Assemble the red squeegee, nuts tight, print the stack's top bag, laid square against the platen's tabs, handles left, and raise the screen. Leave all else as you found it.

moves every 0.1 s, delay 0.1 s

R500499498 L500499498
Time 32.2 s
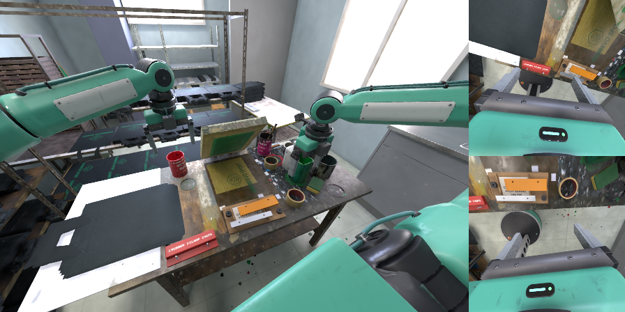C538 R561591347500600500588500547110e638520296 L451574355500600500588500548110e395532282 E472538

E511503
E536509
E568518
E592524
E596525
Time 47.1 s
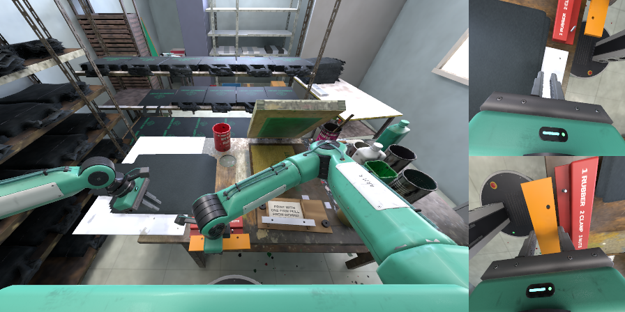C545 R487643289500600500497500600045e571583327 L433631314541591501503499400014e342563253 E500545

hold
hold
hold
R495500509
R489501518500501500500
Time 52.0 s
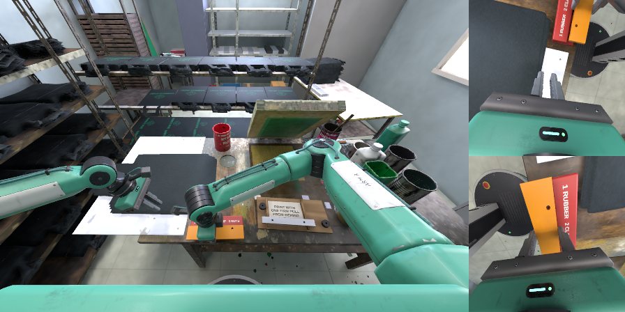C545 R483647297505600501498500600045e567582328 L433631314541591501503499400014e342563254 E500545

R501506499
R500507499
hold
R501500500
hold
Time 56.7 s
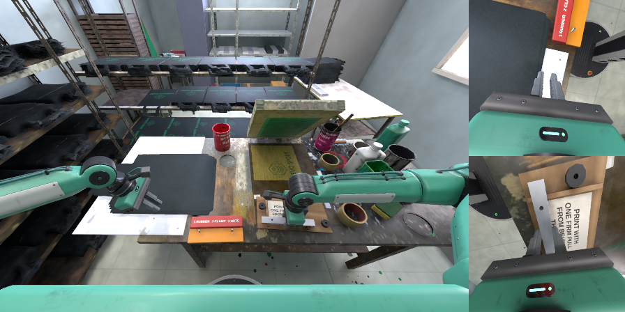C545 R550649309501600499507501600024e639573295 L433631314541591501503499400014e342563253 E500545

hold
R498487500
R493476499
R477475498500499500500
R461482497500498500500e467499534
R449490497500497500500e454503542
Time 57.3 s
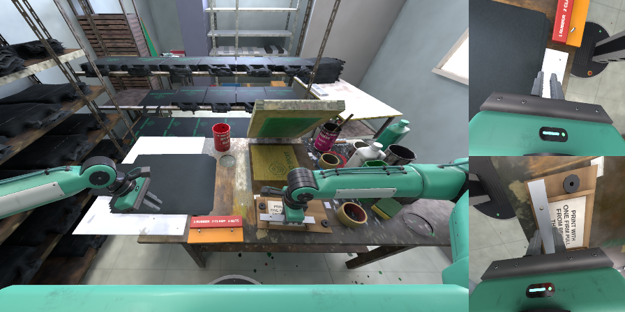C545 R541641309501600500506500600024e632571303 L433631314541591501503499400014e341563254 E500545

R446496496e447506541
R445498495501498501500
R445499495501498501500
R445499496500498501500
R445501496500498500500
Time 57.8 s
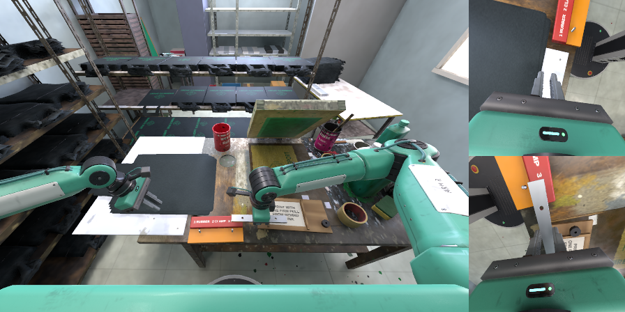C545 R516640307501600500502500600024e603576321 L433631314541591501503499400014e342563253 E500545

R446503496500498500500
R449504496501498501500e445508513
R457505496e456505509
R469505497500499501500
R484503498
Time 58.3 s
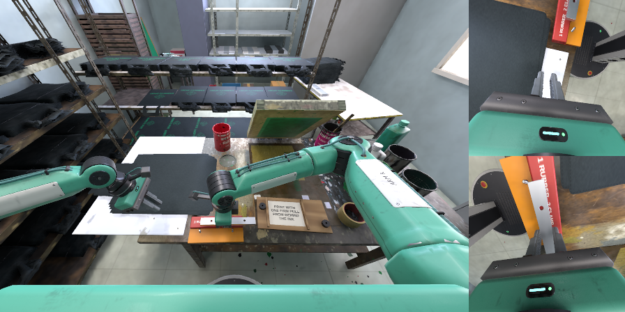C545 R489642305501600500499500600024e578579328 L433631314541591501503499400014e342563253 E500545

hold
hold
hold
R496501493
R490502487501499500500
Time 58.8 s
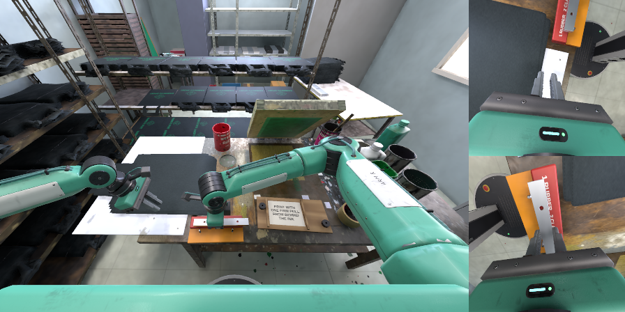C545 R487643305500600500499500600024e576580328 L433631314541591501503499400014e342563253 E500545

R489504486
R492505489
R496504494
R499501497
hold
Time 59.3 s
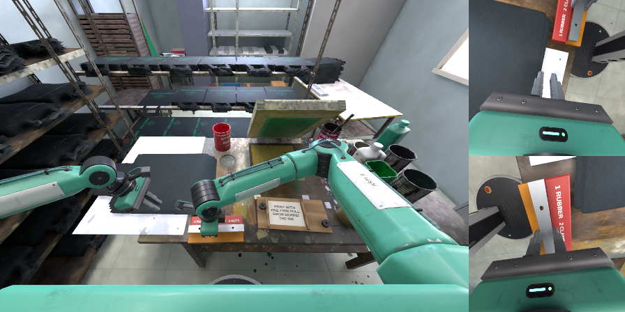C545 R482645300500600500498500600024e571582328 L433631314541591501503499400014e342563253 E500545

hold
R501502499
R501505499
R501507499
R501507498
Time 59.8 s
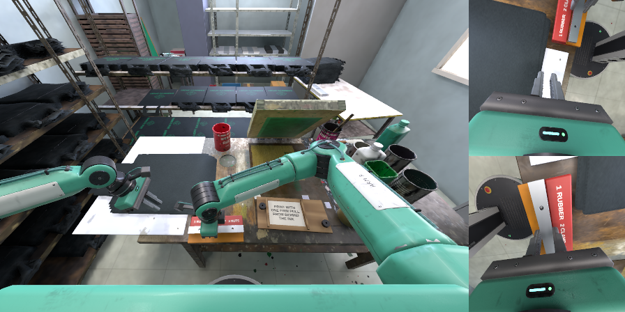C545 R483647300500600500498500600024e571583327 L433631314541591501503499400014e342563253 E500545

R501505498
hold
hold
hold
R501499499500500500518
hold
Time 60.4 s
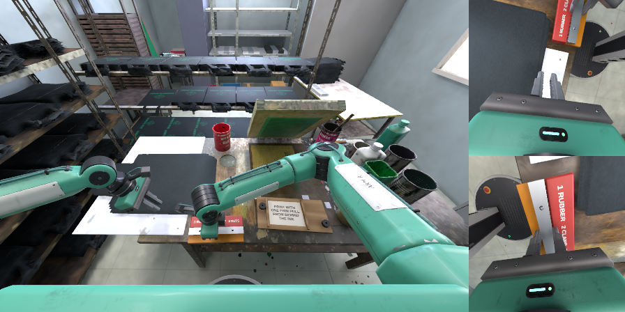C545 R483649300500600500498500600024e571584327 L433631314541591501503499400014e342563253 E500545

hold
hold
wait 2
R504486500 L513502497
R511474500500500500503 L526506495e506504522
R530476502 L538509493e510506533
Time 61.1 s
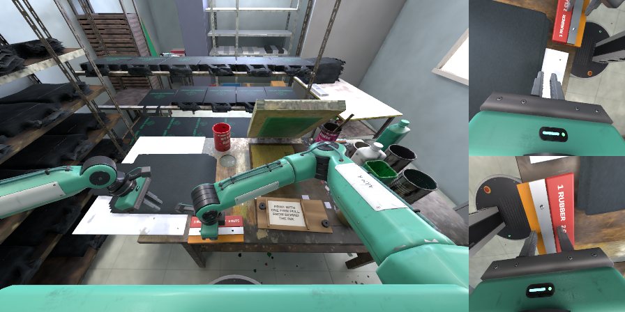C545 R484645300500600500498500600042e573581328 L437632313541591501503499400014e344564258 E500545

R548487502 L545511491501501500500
R558494503 L551512490
R558496502500501500500 L549512490500501500500
R558496502 L540514492
R557496503e562485477 L529516494
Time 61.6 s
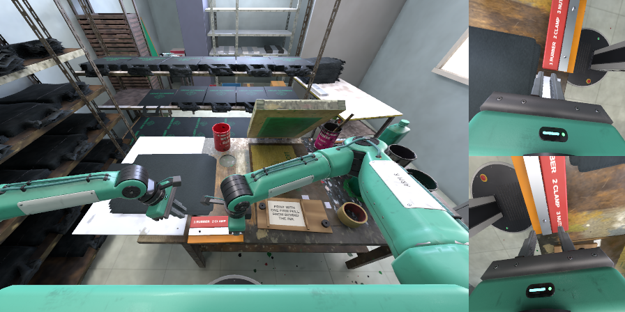C545 R508640302500600500499500600045e601576322 L459638309541591501502500400014e352572278 E500545

R558496503 L517519496
R558496502499500500500 L507521498
R558496502 L501518499
R558496503 L500513499
R558496503 L500510499
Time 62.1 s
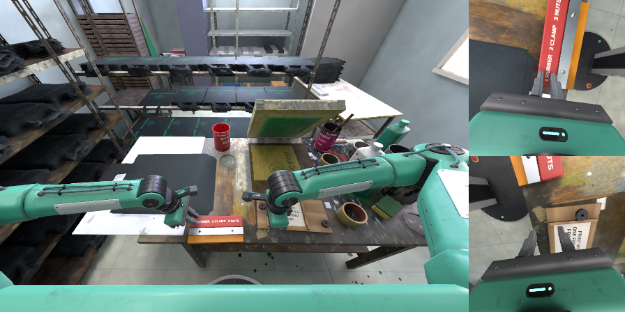C545 R538638304500600500499500600045e633569302 L465648308541591501502500400014e356578282 E500545

R557496503 L500509499
R557497503 L500510499
R557497504e539484440
R557496504
R555496504
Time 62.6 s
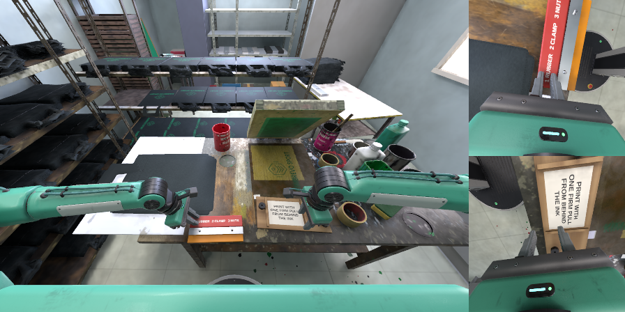C545 R571637306499600500499500600045e655563271 L465649309541591501502500400014e356578283 E500545

R548496503
R537497503
R520498502
hold
hold
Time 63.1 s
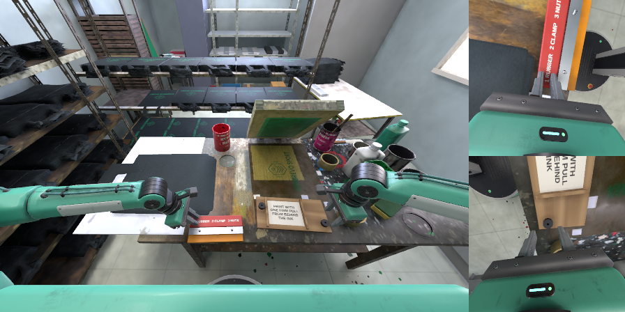C545 R588636308500600500499500600045e661561255 L465649309541591501502500400014e355578283 E500545

hold
hold
R500499499500501500500
R500504500500504500495
R500514500500510500500
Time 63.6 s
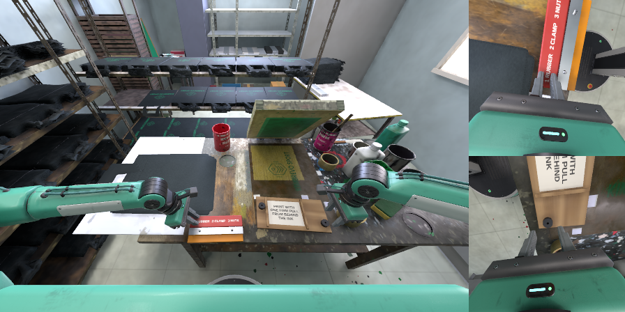C545 R588636308500600500501500600040e661561255 L465649309541591501502500400014e356578283 E500545

R500523501500513500500
R500527501500514500500
R500525501500511500500
R500519499
R500512499
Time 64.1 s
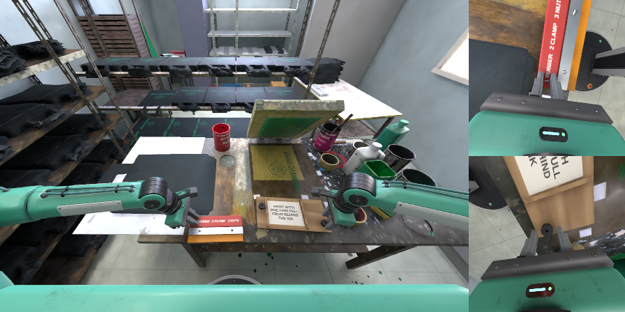C545 R588649308500600500520501598040e660564258 L465649309541591501502500400014e356578283 E500545

R499506500
R499502500
hold
hold
R500499500500500500460
hold
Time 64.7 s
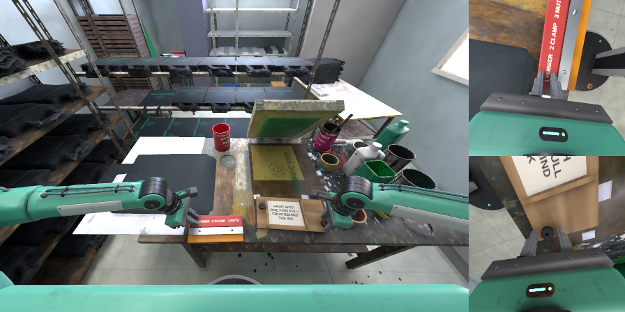C545 R588651308500600500520500598036e660565258 L465649309541591501502500400014e356578283 E500545

hold
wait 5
R498500500
hold
hold
hold
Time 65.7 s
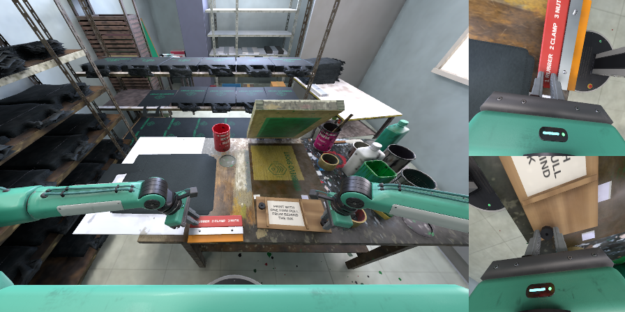C545 R588651308500600500520500598027e660565259 L465649309541591501502500400014e356578283 E500545

R494489499501494500500
R487479499501486500500
R473476498500470500500e493495522
R461481497499455499500e488498538
R454487497500447499500e482499548
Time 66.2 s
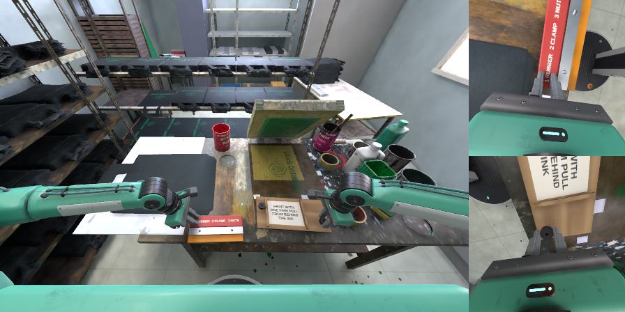C545 R578642307500600500480500598027e657563267 L465649309541591501502500400014e356578283 E500545

R452493497500446500500
R452497496500446501500
R451499496500446501500
R451499496500445501500e463500552
R451499497500446500500
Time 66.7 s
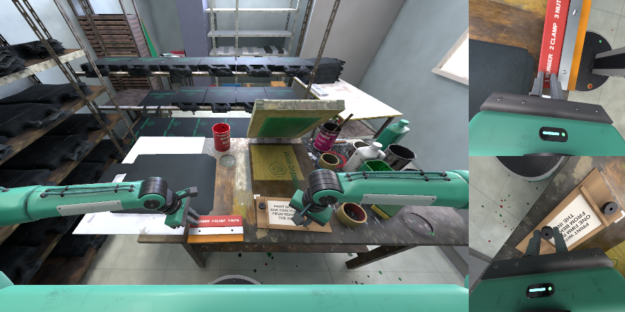C545 R555640306500600500411500546027e642564294 L465649309541591501502500400014e356578283 E500545

R451500497500446500500
R452500496499446500500
R452499496499445501500
R452499496500446501500e446493537
R451500496500446501500
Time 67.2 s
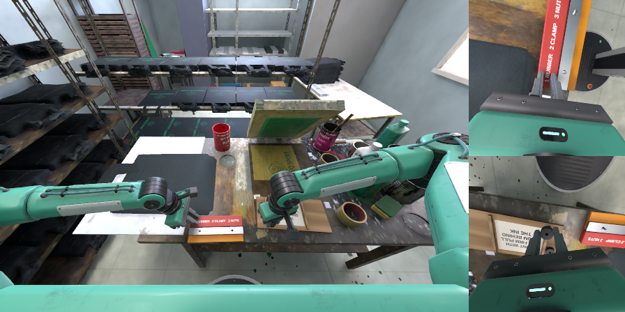C545 R530640304500600500413500451027e616563317 L465649309541591501502500400014e356578283 E500545

R451500496500446500500
R452501497500446501500
R454504496500447501500
R461506497500454501500
R469508497500463500500
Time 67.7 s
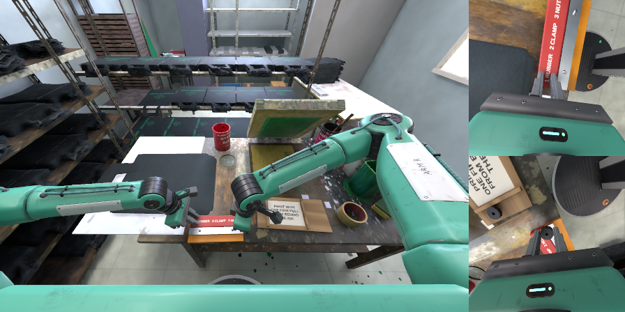C545 R505641302500600500490500401027e588560329 L465648309542591501502500400014e356578283 E500545

R483505498500479500500
R495502499
R501500500500499501500
hold
hold
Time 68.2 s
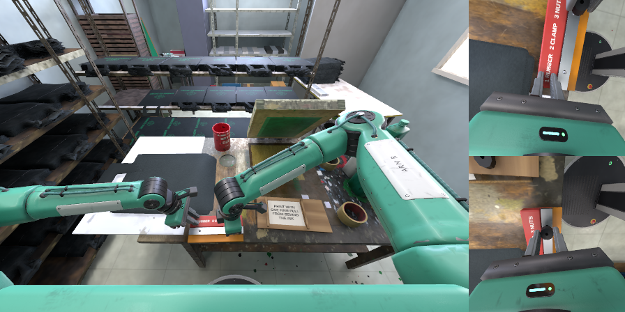C545 R498643301500600500516500401027e582561330 L465648309542591501502500400014e356578283 E500545

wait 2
R501499500
R502500501
hold
R501500500
hold
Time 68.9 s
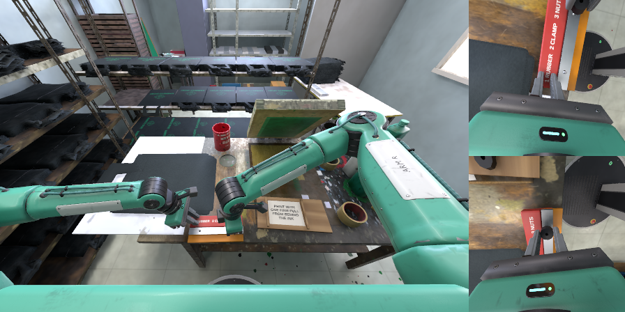C545 R499643301500600500516500401027e583561330 L465648309542591501502500400014e356578283 E500545

hold
R500500499
R500501498
hold
hold
R500500500
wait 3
R501502500500500499500
R501504500
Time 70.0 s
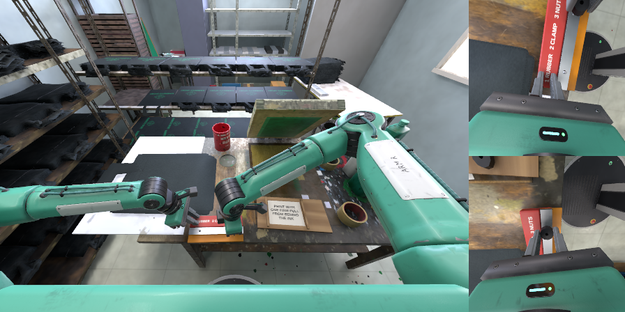C545 R499643301500600500516500401027e582561330 L465648309542591501502500400014e356578283 E500545

R501505500
R500505500
R500505500
hold
hold
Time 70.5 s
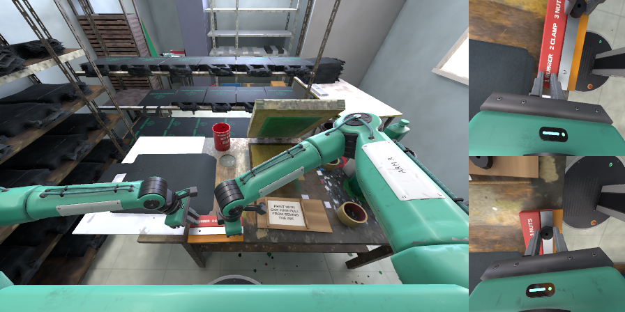C545 R499646301501600500516500401027e582562330 L465648309542591501502500400014e356578283 E500545

R500501500
R500502500500504501500
R500502500500522501500
R499502500500541501500
R499502499500552501500
R499502499500554501500
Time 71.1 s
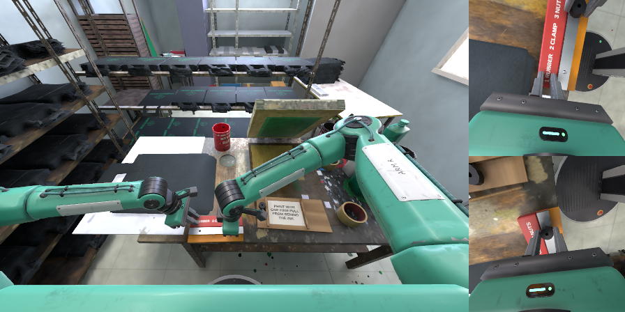C545 R499646301501600500478500403027e583567329 L465648309542591501502500400014e356578283 E500545

R499502499500554501500
R499502499500555500500
R499502500500555500500e505517496
R499502500501555501500
R499502500501555500500
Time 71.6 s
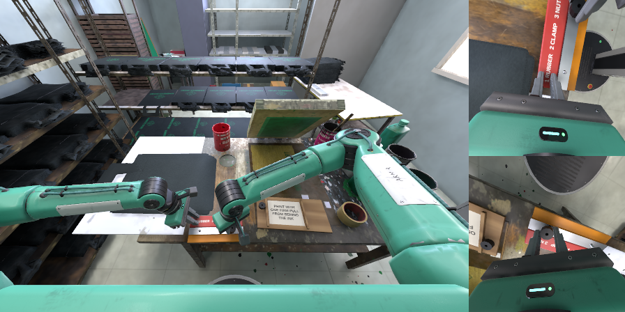C545 R499646301500600499407500463027e586576327 L465649309541591501502500400014e356578283 E500545

R499502500500554500500
R499502499500554500500
R499502499500555500500
R499502499500555500500e503518494
R499502500500555500500
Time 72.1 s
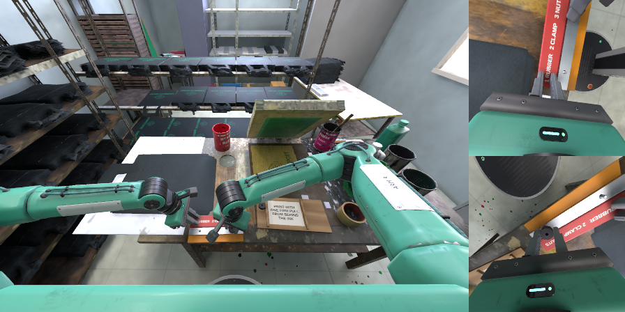C545 R499646301500600500417500556027e588585324 L465649309541591501502500400014e356578283 E500545

R499501500500554500500
R499501500500555500500
R499501500501555500500
R499501500501555500500
R499501500500555501500
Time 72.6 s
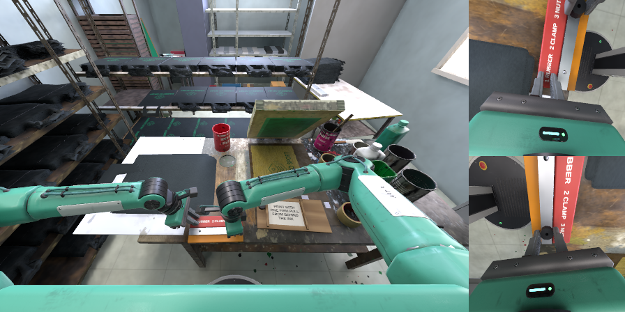C545 R499647301500600500500500600027e589596320 L465649309541591501502500400014e356578283 E500545

R498501500501555501500e500521490
R498501500501555500500
R498501500501554500500
R499501500501554501500e499508496
R499501499501554501500e500504498
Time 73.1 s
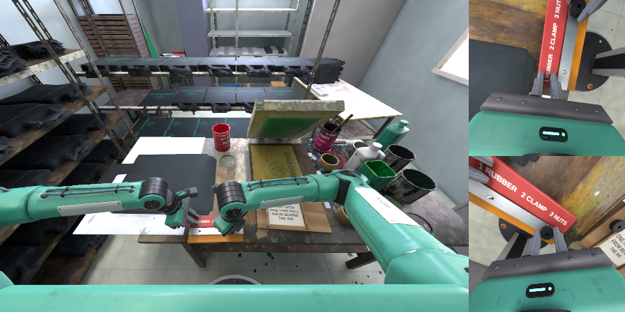C545 R499647301501600500582499557027e589605316 L465649309541591501502500400014e356578283 E500545

R499501499501555500500e499499501
R499501499500555500500e499504498
R499501499500554500500e499499501
R499501499500555500500e499504498
R498501499500555500500
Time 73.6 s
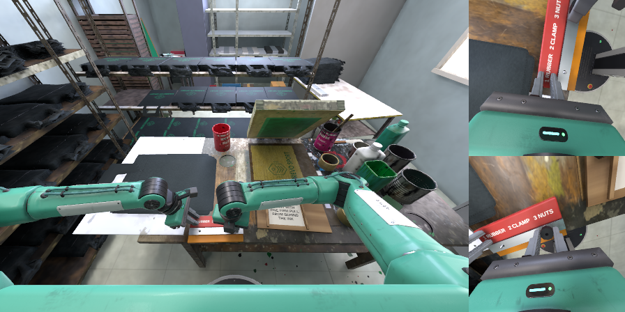C545 R499647301501600500589499455027e589605316 L465649309541591501502500400014e356578283 E500545

R498501499500551500500
R498501499500533501500
hold
R499501499500503501500
hold
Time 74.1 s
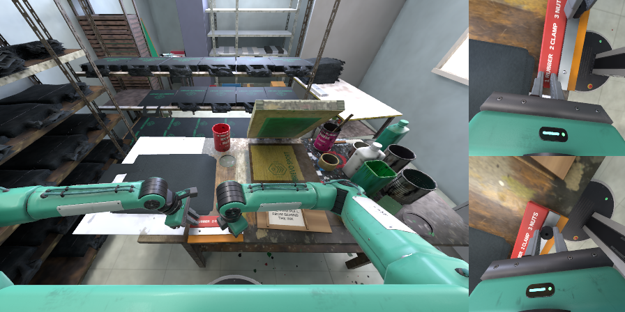C545 R499647301501600500558499418027e588611312 L465649309541591501502500400014e356578283 E500545

hold
R498501499500500500511
hold
R500500500
R501499500
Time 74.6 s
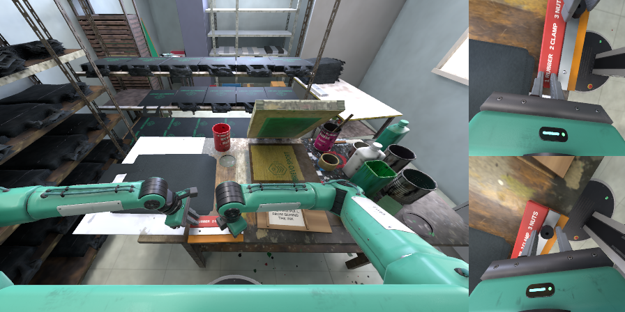C545 R499647301501600500557499418038e588612312 L465649309542591501502500400014e356578283 E500545

R501499500500496501500
R500500500500477501500e503487508
R501500500500457500500
R501499500500447500500
R500499499500444500500
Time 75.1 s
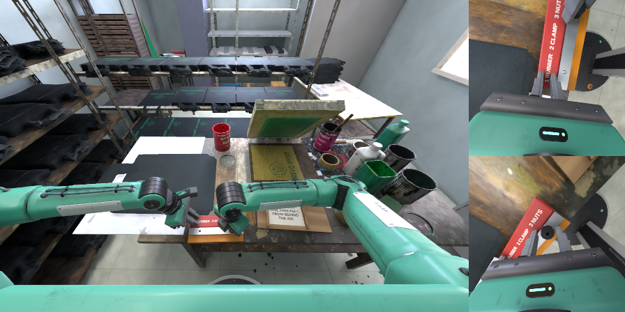C545 R499647301501600500585500448038e589605316 L465649309542591501502500400014e356578283 E500545

R500500500500444500500
R500500500500444500500e500475512
R501500500499444500500
R501499500499444500500
R501500500500444500500
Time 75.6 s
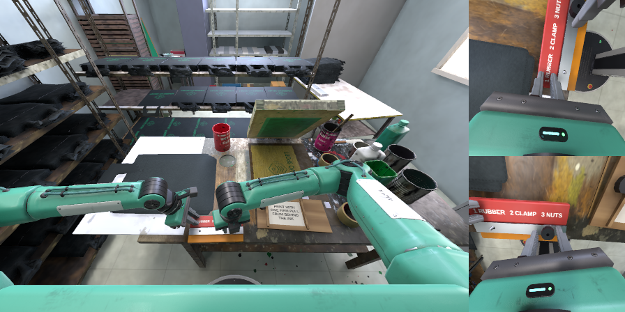C545 R499647301500600500590500545038e589593322 L465649309542591501502500400014e356578283 E500545

R500500499500444500500
R500500499500444500500e497478508
R500499500500444500500
R501499500500444500500
R501500500500444500500
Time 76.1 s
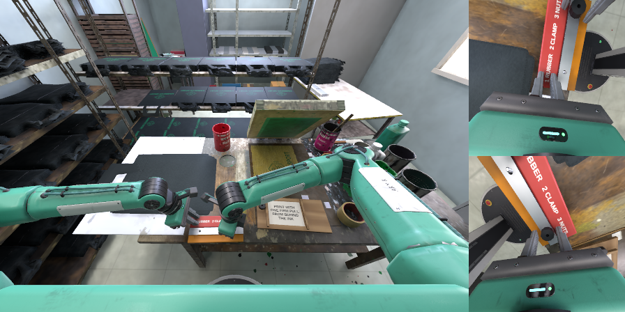C545 R499647301500600500500500600038e588582325 L465649309542591501502500400014e356578283 E500545

R501500500500444500500
R500499500500444500500
R500499499499445500500
R500500500500444500500e495480505
R501500500500444500500
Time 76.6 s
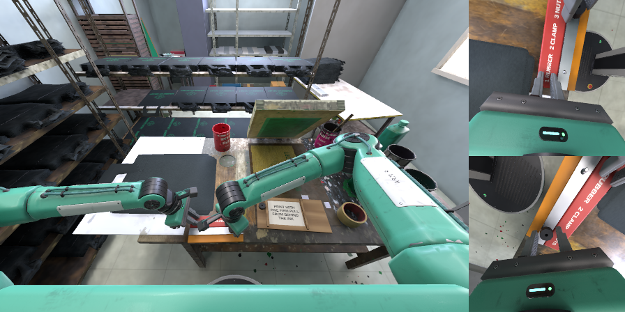C545 R499647301500600500421500562038e585573328 L465649309542591501502500400014e356578283 E500545

R501499500500444500500
R501499500500444500500
R501500499500444500500
R500500499500444500500
R501500500500444500500
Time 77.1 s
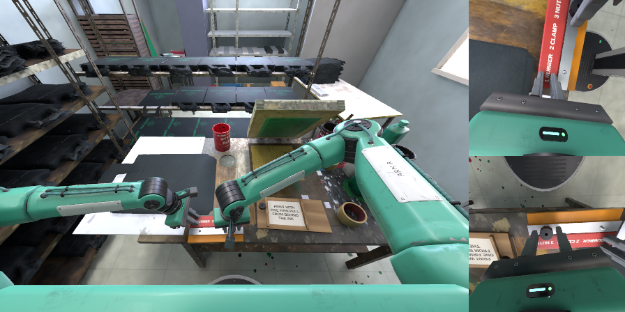C545 R499647301500600500406500466038e582564329 L465649309542591501502500400014e356578283 E500545

R501500500499444500500
R501499500499444500500e494482502
R500499500500444500500
R500500500500448500500
R501500499500467500500
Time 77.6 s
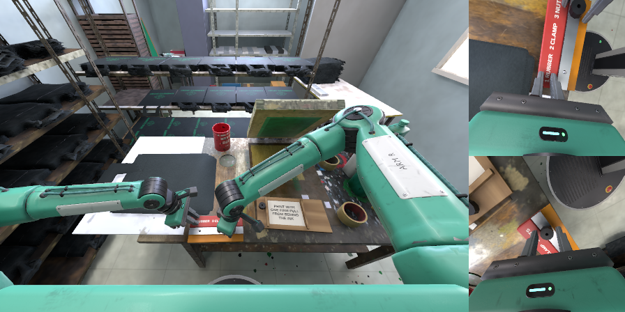C545 R499646301501600500478500402038e579556330 L465648309542591501502500400014e356578283 E500545

R501501499500487500500
R501501500
hold
hold
R501500499500500500462
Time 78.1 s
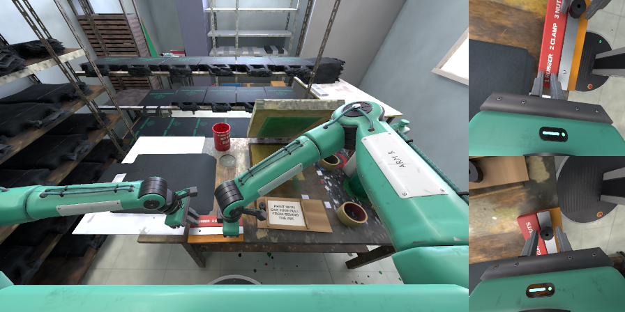C545 R499647301501600500499500400038e578555330 L465648309542591501502500400014e356578283 E500545

hold
hold
hold
R501500500500504500500
R501500500500523500500
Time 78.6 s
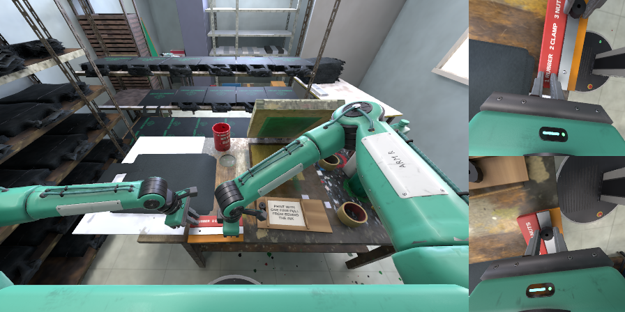C545 R499647301501600500497500400027e579555330 L465648309542591501502500400014e356578283 E500545

R500500499500543500500
R500500499500554501500
R500500499500556501500
R500500499500556500500e506514498
R500500499500556500500
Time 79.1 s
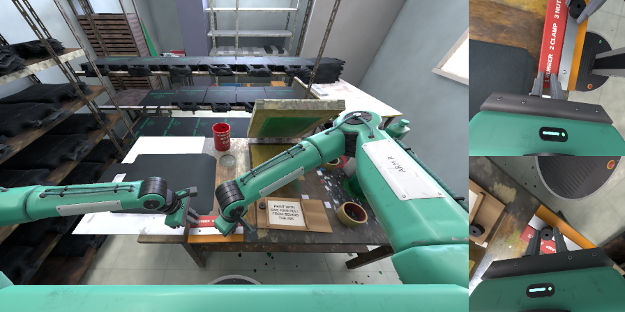C545 R499647301500600499420500440027e582563330 L465649309542591501502500400014e356578283 E500545

R500500499500556500500
R500499499500556500500
R500499499501556500500
R500499499501556500500e504516497
R500499499500555500500
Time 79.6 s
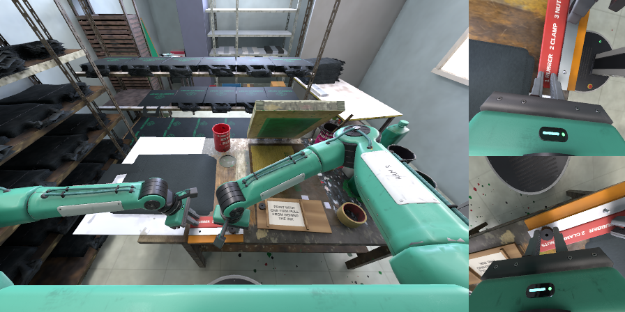C545 R499648301500600500407500536027e585572328 L465649309542591501502500400014e356578282 E500545

R500499500500556500500
R500499500500556500500
R500499500500556500500e504517495
R499499500501556500500
R499499500500557500500
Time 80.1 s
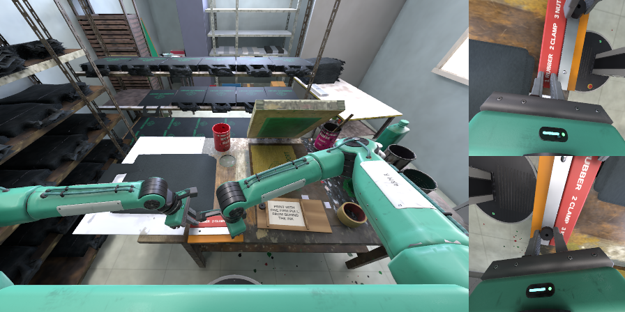C545 R499647301500600500481500598027e588581326 L465649309542591501502500400014e356578283 E500545

R499499500500556500500e503519494
R499499500501556500500
R499499500501556500500
R499499500501556500500e502519493
R499499500501556500500
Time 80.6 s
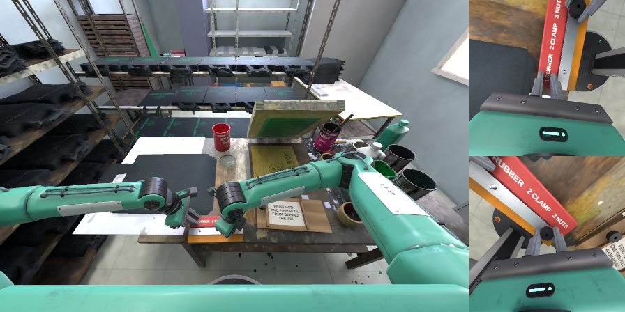C545 R499647301500600500579500561027e589592322 L465649309542591501502500400014e356578283 E500545

R499499500501556500500
R499499500501556500500e501521491
R499499500501556500500
R499499500500556500500
R499499500500556500500e498521489
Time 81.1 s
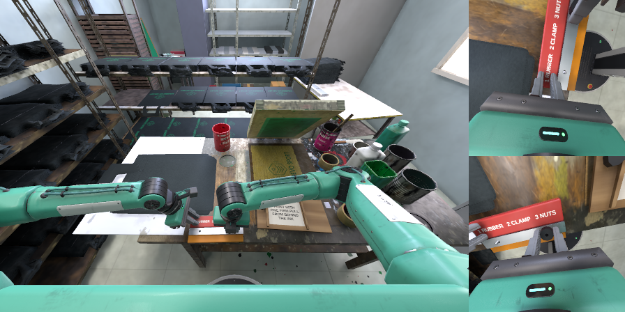C545 R499648301500600500597500475027e590603316 L465649309542591501502500400014e356578283 E500545

R499499499501556500500
R499498499500552500500
R499498499500533500500
R499498500500513500500
hold
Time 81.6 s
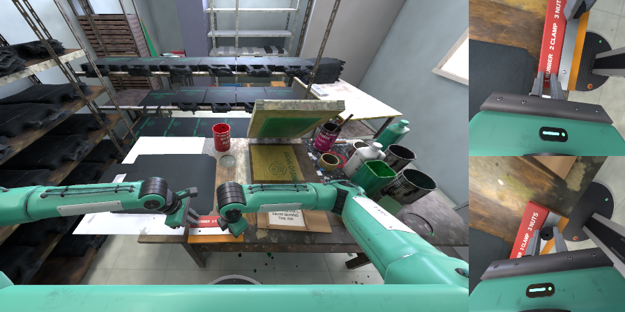C545 R499648301501600500557499418027e589612312 L465649309542591501502500400014e356578283 E500545

hold
R499499499500500500511
hold
R500499499500499500500
hold
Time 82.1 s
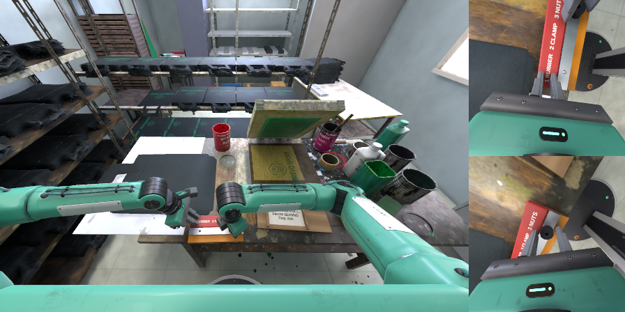C545 R499647301501600500557499418038e588612312 L465649309542591501502500400014e356578283 E500545

R501500500500496500500
R501500500500477500500
R501500500500457500500e503479513
R500499500500446500500
R500499500500445500500
